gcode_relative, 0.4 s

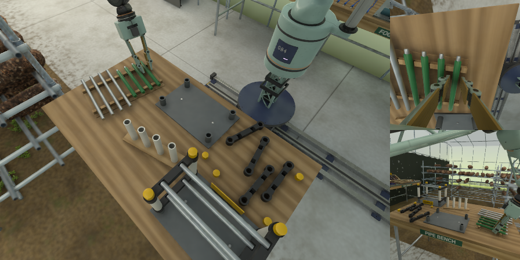R 801 -486 37, 8 36 -93, -98 20 0, 34. Camera 1248 312 777, -39 -36 -85, -69 72 1

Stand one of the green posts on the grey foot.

G91 G1 X0.0 Y-0.1 Z0.0 A0.0 B0.0 C0.0 S1.4
